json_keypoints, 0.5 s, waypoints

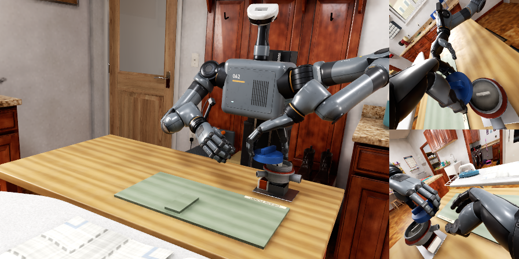R 498 128 134, -28 80 -53, 94 35 4, 40, tips 17 18 123, 26 75 125, 6 75 124, -15 76 121. L 469 247 147, 0 0 -100, -29 96 0, 85, tips 17 5 124, 28 -96 125, 6 -98 124, -17 -91 121. Base. Camera 1420 617 455, -80 -55 -24, -58 81 6
{"right": {"points": [532.0, 31.9, 197.0, 470.3, 117.6, 132.8, 526.3, 138.6, 134.9], "thumb": [17.0, 18.4, 123.5], "index": [26.1, 74.6, 124.6], "middle": [5.6, 74.9, 124.4], "ring": [-15.1, 75.5, 121.2]}, "left": {"points": [468.5, 247.2, 266.8, 453.7, 297.8, 146.9, 483.9, 197.2, 146.7], "thumb": [16.7, 4.7, 124.0], "index": [28.0, -95.6, 124.9], "middle": [5.6, -98.1, 124.4], "ring": [-16.6, -91.3, 121.1]}, "base": [0.0, 0.0, 0.000]}

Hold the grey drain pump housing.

{"right": {"points": [540.5, 79.0, 158.5, 464.5, 155.8, 98.4, 517.2, 184.2, 97.8], "thumb": [17.1, 17.9, 123.6], "index": [25.9, 74.1, 124.7], "middle": [5.6, 74.5, 124.4], "ring": [-15.5, 75.3, 121.2]}, "left": {"points": [460.2, 249.5, 266.7, 438.4, 287.4, 146.2, 484.6, 210.0, 147.2], "thumb": [18.2, -13.2, 126.5], "index": [27.1, -83.6, 126.0], "middle": [5.6, -90.1, 124.4], "ring": [-16.9, -92.0, 121.1]}}
